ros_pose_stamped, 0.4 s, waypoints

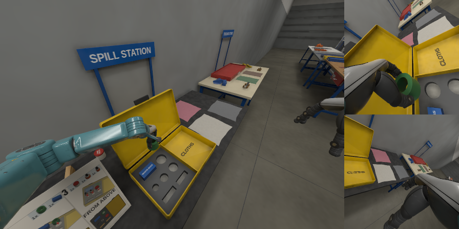R 400 -335 468, 0 0 -100, 100 0 0, 96, tips 15 -12 123, 21 106 124, 4 106 125. L 500 190 210, -1 0 -100, -100 -5 1, 56, tips 16 -11 124, 20 -82 125, 4 -81 125. Base. Camera 115 15 699, 79 14 -60, 17 -99 0
right_pose: {position: {x: 0.4004, y: -0.3346, z: 0.4685}, orientation: {x: 0.707, y: 0.707, z: 0.000, w: 0.001}}
right_gripper: {position: 0.0960}
right_thumb: {thumb_x: 0.0150, thumb_y: -0.0120, thumb_z: 0.1231}
right_index: {index_x: 0.0212, index_y: 0.1056, index_z: 0.1243}
right_middle: {middle_x: 0.0040, middle_y: 0.1063, middle_z: 0.1253}
left_pose: {position: {x: 0.4995, y: 0.1902, z: 0.2102}, orientation: {x: 0.723, y: -0.691, z: -0.004, w: 0.001}}
left_gripper: {position: 0.0561}
left_thumb: {thumb_x: 0.0155, thumb_y: -0.0107, thumb_z: 0.1243}
left_index: {index_x: 0.0201, index_y: -0.0823, index_z: 0.1252}
left_middle: {middle_x: 0.0039, middle_y: -0.0813, middle_z: 0.1249}
base: {forward: 0.0000, left: 0.0000, turn_left: 0.000}

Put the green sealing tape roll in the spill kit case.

right_pose: {position: {x: 0.4002, y: -0.3345, z: 0.4685}, orientation: {x: 0.707, y: 0.707, z: 0.000, w: 0.000}}
left_pose: {position: {x: 0.5096, y: 0.1547, z: 0.1085}, orientation: {x: 0.738, y: -0.674, z: -0.003, w: -0.002}}
left_gripper: {position: 0.0423}
left_thumb: {thumb_x: 0.0163, thumb_y: -0.0267, thumb_z: 0.1225}
left_index: {index_x: 0.0194, index_y: -0.0713, index_z: 0.1243}
left_middle: {middle_x: 0.0038, middle_y: -0.0748, middle_z: 0.1239}
